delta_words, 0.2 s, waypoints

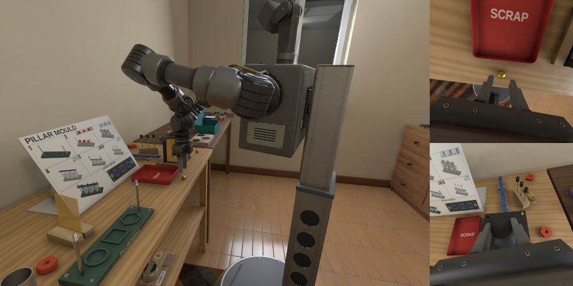R -199 265 1129, -73 68 2, 4 0 100, 41. L -136 407 909, 0 100 0, 27 0 96, 34. Base. Camera 1267, 1 30 95, 100 -2 0

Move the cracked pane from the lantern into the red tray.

R up 9 tipaway 0 close 40 L left 3 up 8 away 5 tipaway 1 cw 3 close 4 B500500500
